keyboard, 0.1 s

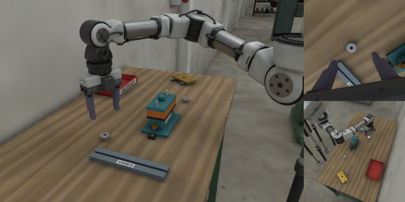R -146 336 641, 0 100 0, 74 0 68, 71. Base. Camera 1316, -1 43 90, 100 2 0

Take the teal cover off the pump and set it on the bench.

> d13 r14 w6 e5
